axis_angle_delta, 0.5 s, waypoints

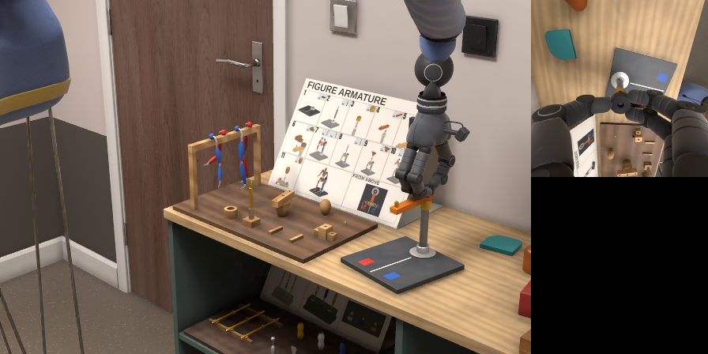R 767 -551 158, 0 0 -100, -99 15 0, 21, tips 0 -23 158, 15 21 160, -15 20 160. Base. Camera -769 -1289 825, 75 56 -35, 60 -80 -1

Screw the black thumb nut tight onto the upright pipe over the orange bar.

position: -0.1 -0.1 0.0; rotation: 0.00 0.00 -1.00 56.3; gripper: 0.6; thumb: 0.0 0.4 -0.2; index: 0.0 -0.4 -0.1; middle: 0.0 -0.5 -0.2
base: 0.0 0.0 0.0
